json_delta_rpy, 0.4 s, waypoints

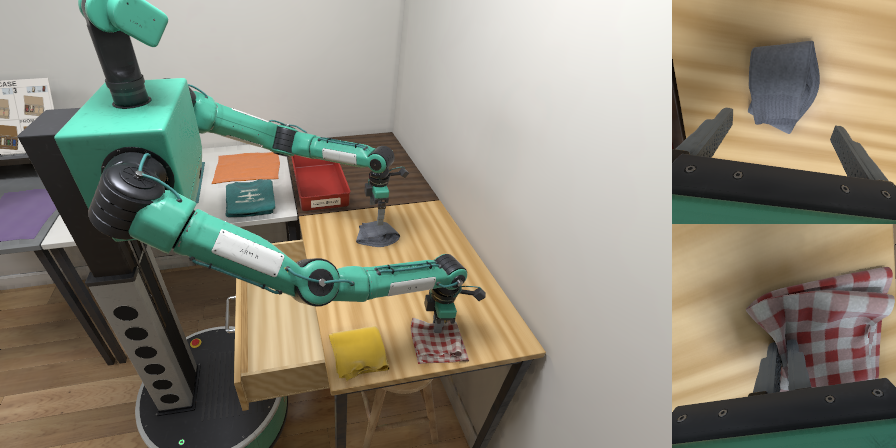R 762 -259 815, -1 -6 -100, -15 -99 6, 9. L 682 173 921, -1 1 -100, -2 -100 -1, 110. Base. Camera 369 -907 1739, 12 78 -62, 99 -16 -1

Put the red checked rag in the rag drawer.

{"right": {"position": {"x": -2.4, "y": -5.4, "z": 10.9}, "rotation": {"roll": 0.0, "pitch": 0.1, "yaw": -0.1}, "grip": 0.04}, "left": {"position": {"x": 0.5, "y": 0.0, "z": -0.4}}, "base": {"forward": -0.1, "left": 0.0, "turn_left": 0.0}}
